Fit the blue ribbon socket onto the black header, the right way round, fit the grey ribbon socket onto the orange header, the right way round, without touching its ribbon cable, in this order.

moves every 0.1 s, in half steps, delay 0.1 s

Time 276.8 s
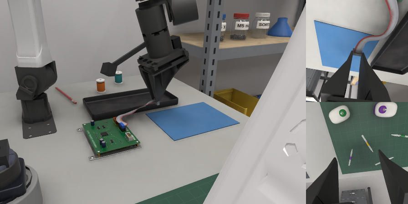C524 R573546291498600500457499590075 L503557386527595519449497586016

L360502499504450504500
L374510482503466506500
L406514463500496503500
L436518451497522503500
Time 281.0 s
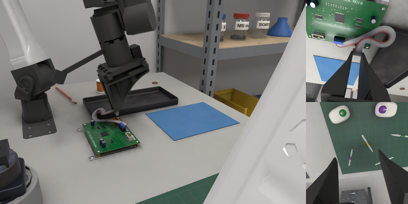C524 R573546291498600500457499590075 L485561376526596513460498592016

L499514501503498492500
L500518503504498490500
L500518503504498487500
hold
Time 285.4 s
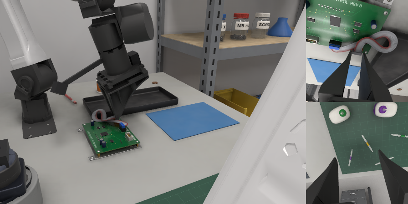C524 R573546291498600500457499590075 L485565377528594518456496590020

hold
hold
hold
L508500500500498497480
hold
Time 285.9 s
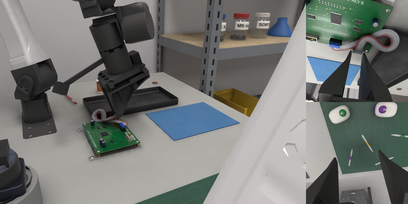C524 R573546291498600500457499590075 L485565378528594517456497590016

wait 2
L500506503499500501500
L484518504501500507500
L464530509503502517500
L446546513504502524500
L423560518505504534500
L398576524506504547500
L384580526508504551500
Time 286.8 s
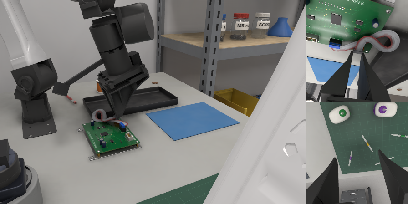C524 R573546291498600500457499590075 L485566377528594517456497590016

L384576526
hold
hold
L410558522508502540500
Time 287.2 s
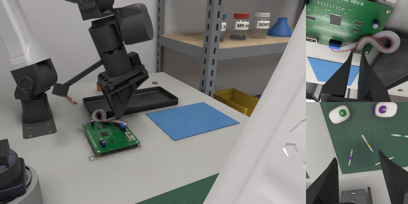C524 R573546291498600500457499590075 L485566377530594517457498590016

L446538513507502524500
L481514507504502507500
L516490502502502490500
L527480499500502486500
L525484500500502486500
L521488499500502489500
L511494500502502493500
L506498500501502496500
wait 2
L507498502501502496510
L507498502501502496504
L507490502
L508474503
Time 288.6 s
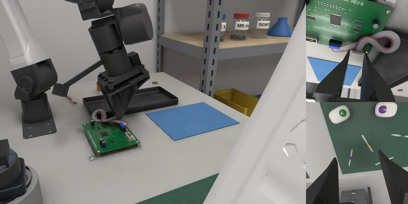C524 R573546291498600500457499590075 L485566377530594516457498590020

L508452503501500496500
L506424500
L497396494502498493500
L480378491
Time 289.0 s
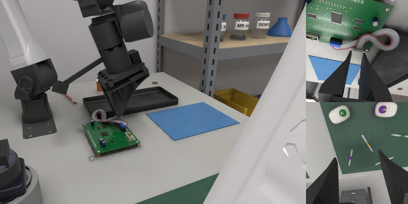C524 R573546291498600500457499590075 L486561377531594516457499590020

L463384491
L453402495
L455430502
hold
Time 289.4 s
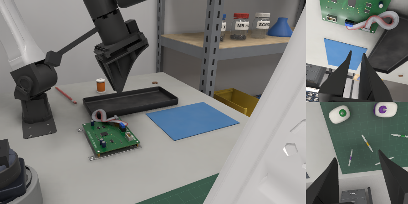C524 R573546291498600500457499590075 L485546374536592514458502591020

L472478508
hold
hold
hold
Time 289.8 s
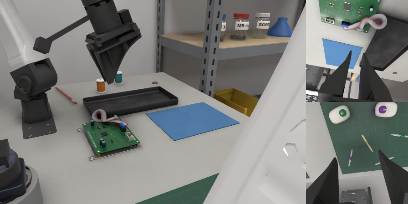C524 R573546291498600500457499590075 L481544375531594516457499590020

hold
hold
hold
hold
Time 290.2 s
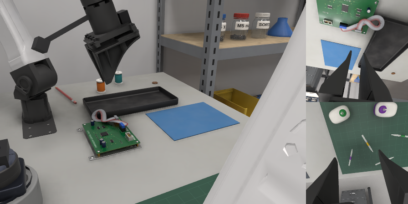C524 R573546291498600500457499590075 L481544375530594517457498590020

hold
L504486501
hold
hold
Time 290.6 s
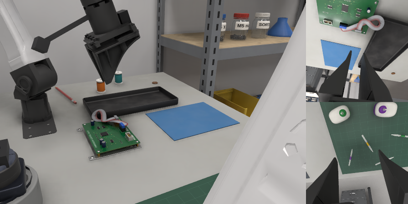C524 R573546291498600500457499590075 L481544375530594517457498590020

done
